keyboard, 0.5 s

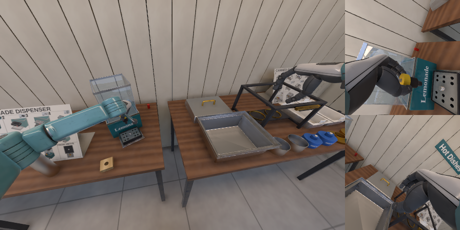R 388 201 356, -5 95 30, -15 -31 94, 47, tips 15 16 125, 21 78 126, 4 78 125. L -269 417 489, -40 89 21, -10 19 -98, 34, tips 16 -22 124, 21 -70 125, 4 -72 125. Base. Head 6 40. Camera 603, 0 65 76, 100 0 0

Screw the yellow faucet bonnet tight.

L> a2 f1 s5 k1 e41 x15 thumb 0 -1 -1
